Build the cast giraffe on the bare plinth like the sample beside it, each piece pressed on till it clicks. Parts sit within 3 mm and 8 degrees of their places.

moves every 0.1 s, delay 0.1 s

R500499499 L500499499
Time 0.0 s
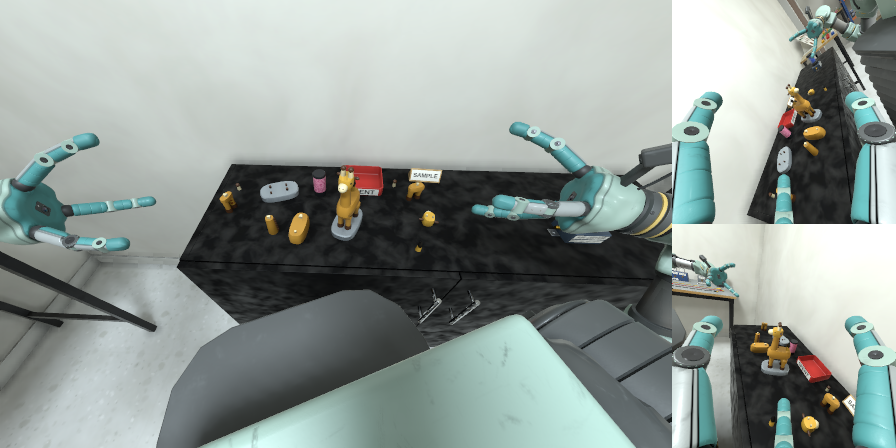C551 R564559319412507547547529584142t500418647i571541647m429541647e615617259 L419562314593507536534521408142t500582647i571459647m429459647e357555223

B502503495
B509512483
B518525466
B527537450
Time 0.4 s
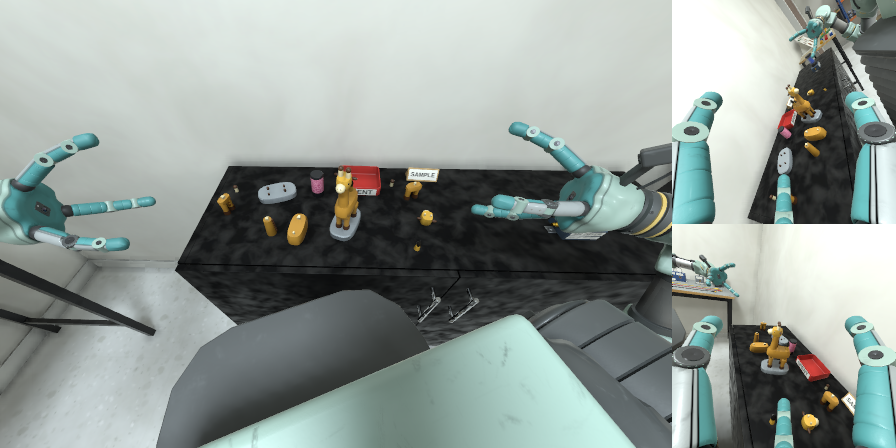C551 R564560320412506547547529584142t500418647i571541647m429541647e614617260 L418561315593507536534522408142t500582647i571459647m429459647e356555222

B534545437
B538550430
B540551427
R503500500 B538549430
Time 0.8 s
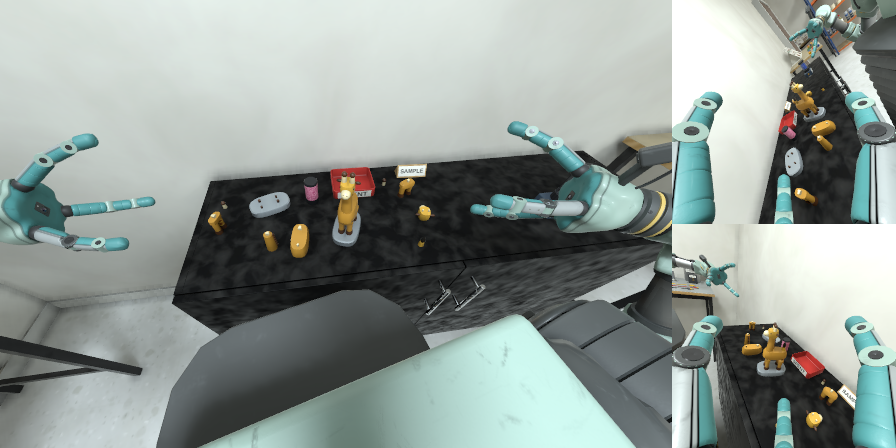C551 R564559320412507547547529584142t500418647i571541647m429541647e618617261 L418562315593507536534521408142t500582647i571459647m429459647e360555219

B534544436
B527536449
B519525464
B509513482
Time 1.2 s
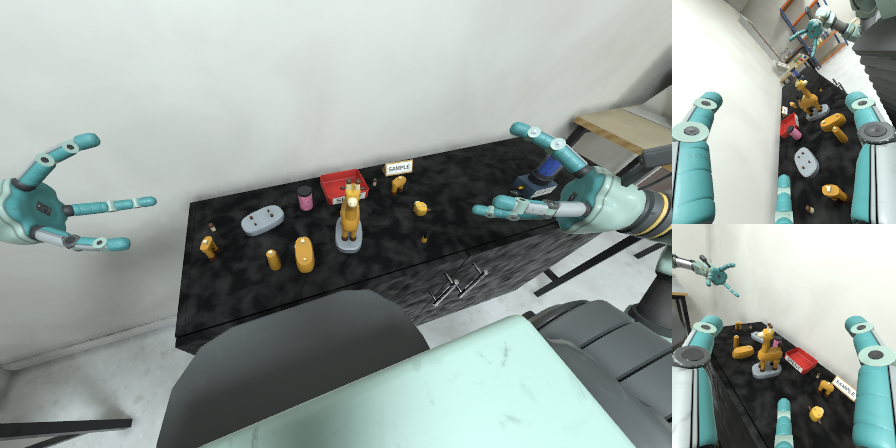C551 R565559319412508547547529583142t500418647i571541647m429541647e618617259 L419563314593507536534521408142t500582647i571459647m429459647e360555221

hold
hold
hold
hold
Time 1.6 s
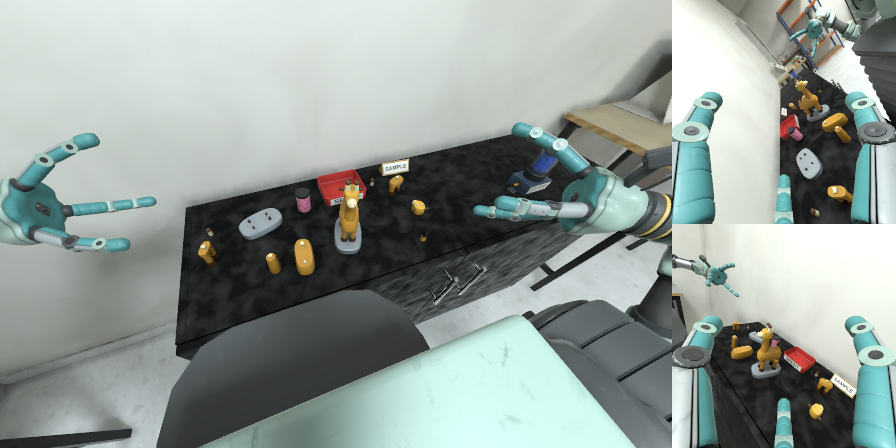C551 R565559319412507547547529583142t500418647i571541647m429541647e615617258 L419562314593507536534521408142t500582647i571459647m429459647e356555223

hold
L499500500
hold
hold
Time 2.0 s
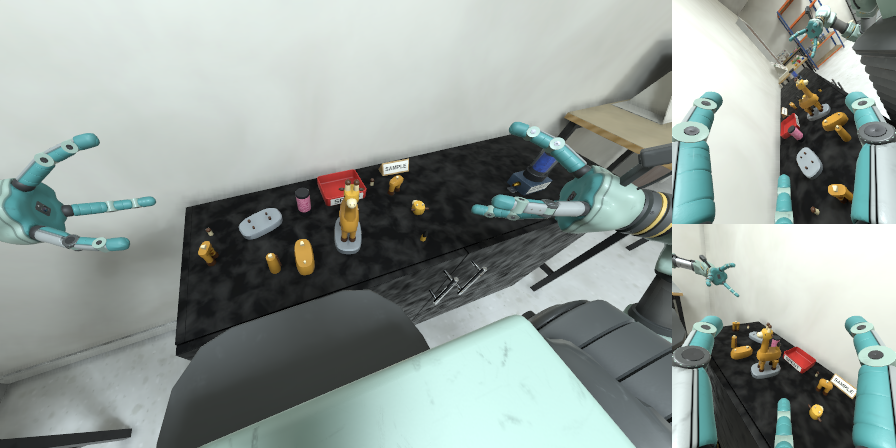C551 R564559319412507547547529583142t500418647i571541647m429541647e616617258 L419562314593507536534521408142t500582647i571459647m429459647e357555223

hold
hold
hold
R498492508499501497500t500507500i494497500m506497500
R496485518498504493500t500512500i490494500m510494500
